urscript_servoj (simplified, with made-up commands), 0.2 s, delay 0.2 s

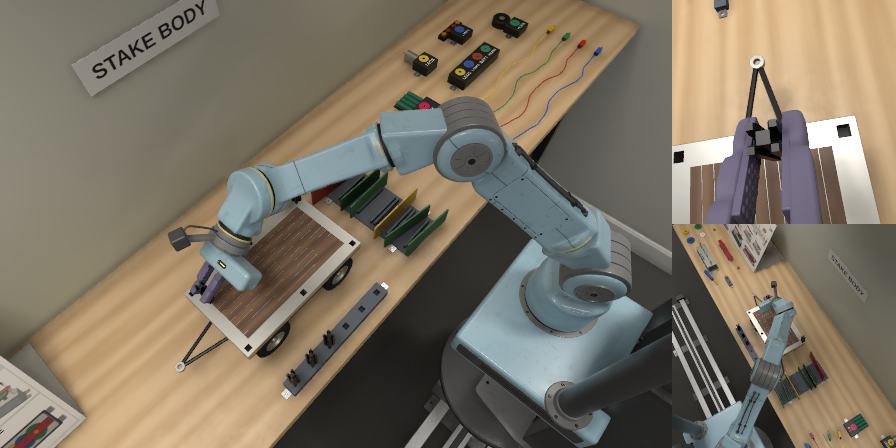R joints -26 42 21 74 35 45 86, 537 528 1015, 0 82 -57, 100 -1 -1, 14. Torso joints 425. Base. Camera 146 596 1740, 36 -37 -86, -74 -67 -2
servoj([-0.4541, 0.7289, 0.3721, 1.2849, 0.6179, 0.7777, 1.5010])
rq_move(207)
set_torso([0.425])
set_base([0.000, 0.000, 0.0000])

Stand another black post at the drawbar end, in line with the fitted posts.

servoj([-0.4827, 0.7799, 0.3451, 1.1889, 0.5856, 0.8127, 1.5276])
rq_move(255)
